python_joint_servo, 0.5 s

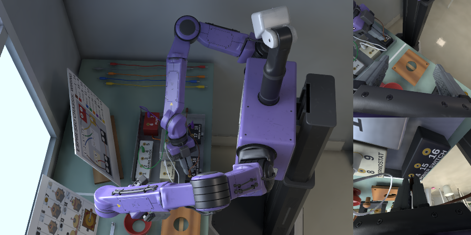R joints 106 11 59 111 116 39 117, 298 103 73, -31 44 -84, -82 -57 0, 10. L joints 156 34 -3 101 27 -115 69, 361 323 249, -59 -39 -71, -55 83 0, 94. Torso joints 702. Base. Camera 164 906 1624, 11 -55 -83, -99 -15 -3
right.servo_j([1.845, 0.191, 1.021, 1.933, 2.026, 0.683, 2.042])
right.gripper.move(0.010)
left.servo_j([2.727, 0.601, -0.045, 1.759, 0.475, -2.005, 1.205])
left.gripper.move(0.094)
torso.move(0.702)
base.move(0.000, 0.000, 0.000)

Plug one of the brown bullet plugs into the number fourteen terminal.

right.servo_j([1.813, 0.172, 0.998, 1.909, 2.011, 0.660, 2.042])
right.gripper.move(0.000)
left.servo_j([2.722, 0.601, -0.044, 1.753, 0.478, -2.009, 1.205])
